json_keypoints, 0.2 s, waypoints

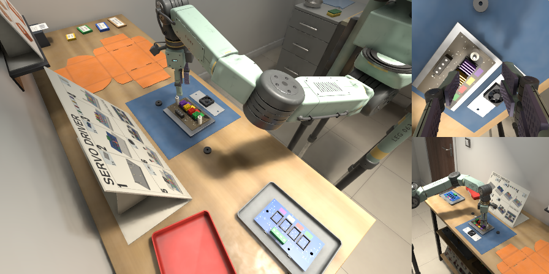R 579 -428 108, -1 0 -100, -70 -71 1, 55. Base. Camera 870 101 564, -38 -50 -78, -80 60 1
{"arm": {"points": [580.0, -428.2, 227.9, 605.3, -401.1, 107.7, 552.3, -454.6, 108.1]}, "base": [0.0, 0.0, 0.000]}

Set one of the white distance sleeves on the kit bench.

{"arm": {"points": [597.5, -434.8, 218.9, 626.9, -411.8, 98.8, 567.3, -458.1, 99.0]}}
